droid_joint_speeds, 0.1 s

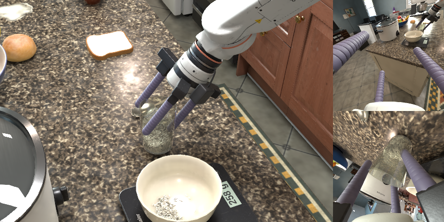R joints 143 20 -34 96 73 -28 13, 648 -591 87, 57 -10 -82, -81 14 -57, 78. L joints 101 61 75 127 -2 12 87, 609 32 229, 57 -81 -12, -82 -57 0, 116. Torso joints 734. Camera 902 75 735, -29 -69 -66, -92 38 1

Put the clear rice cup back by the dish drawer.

[-0.17, 0.00, -0.01, -0.25, -0.06, -0.14, 0.24, 0.34, 0.00, -0.01, 0.00, -0.01, 0.00, 0.00, 0.00, 0.00, 0.000]
